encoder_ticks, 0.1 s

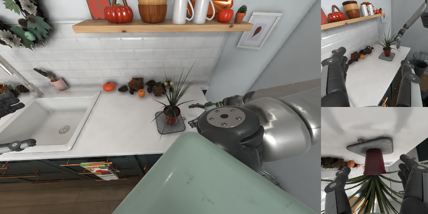R joints 59 135 -113 121 -1 40 -41, 240 -491 1010, 68 47 -57, -58 82 -1, 118, tips 0 -69 145, 23 67 147, 0 67 147, -23 68 147. L joints 50 47 -20 111 -64 35 143, 488 71 1296, -4 -99 -16, -96 8 -26, 126, tips 0 76 145, 23 -74 147, 0 -74 147, -23 -74 147. Torso joints 799. Camera 105 -59 1526, 46 -50 -73, -74 -67 0
2722,3582,758,3425,2035,2507,1580,118,0,-69,145,23,67,147,0,67,147,-23,68,147,2614,2581,1817,3316,1314,2451,3673,126,0,76,145,23,-74,147,0,-74,147,-23,-74,147,799

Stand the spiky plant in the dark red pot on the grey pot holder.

2719,3586,761,3421,2035,2516,1580,119,0,-69,145,23,67,147,0,67,147,-23,67,147,2614,2581,1817,3316,1314,2451,3672,126,0,76,145,23,-74,147,0,-74,147,-23,-74,147,799
